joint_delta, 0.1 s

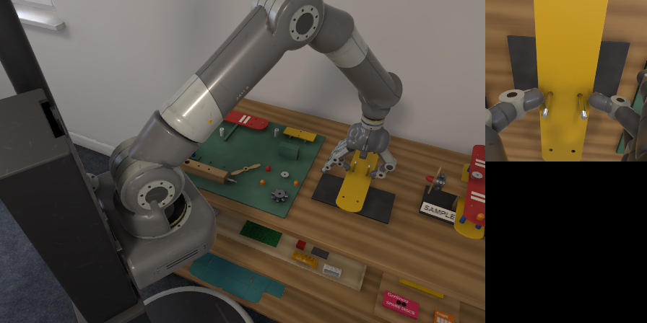R joints 6 45 2 91 -18 52 -135, 665 -50 877, 1 -3 -100, -51 86 -2, 56, tips 0 -41 163, 30 99 175, 0 39 165, -30 95 177. Torso joints 772. Base. Camera -50 -518 1636, 40 63 -67, 84 -55 -2

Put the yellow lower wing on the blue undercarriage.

R501514501501503481508485t500508497i500500500m500488497r500500500
